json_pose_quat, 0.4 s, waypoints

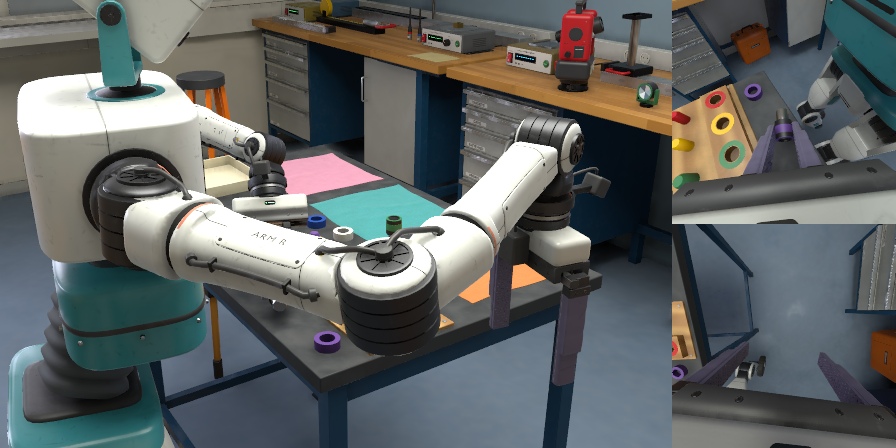R 485 -355 115, 0 0 -100, 0 -100 0, 128. L 287 88 15, -13 -63 -77, -98 20 1, 31. Base. Camera -26 -1048 628, 32 86 -39, 93 -35 -2
{"right": {"position": [0.485, -0.355, 0.115], "rotation": [0.000, -1.000, 0.000, 0.000], "gripper": 0.128}, "left": {"position": [0.287, 0.088, 0.015], "rotation": [0.267, 0.596, -0.726, 0.214], "gripper": 0.031}, "base": [0.000, 0.000, 0.000]}

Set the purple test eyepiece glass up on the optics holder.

{"left": {"position": [0.295, 0.115, 0.051], "rotation": [0.317, 0.748, -0.562, 0.155], "gripper": 0.024}}
